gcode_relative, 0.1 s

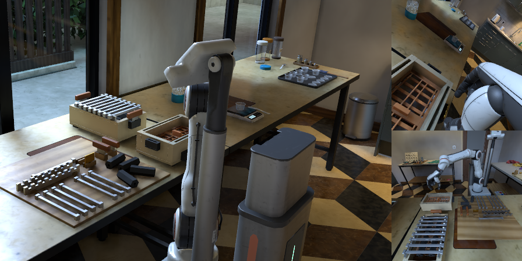R 396 -560 146, 0 -2 -100, -2 -100 2, 33, tips 21 29 177, 22 105 178, 9 62 104, -14 57 90, -31 57 81. Base. Camera -575 1062 867, 49 -79 -38, -83 -55 8

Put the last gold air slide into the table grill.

G91 G1 X10.5 Y18.7 Z3.1 A0.0 B0.0 C0.0 S33.6
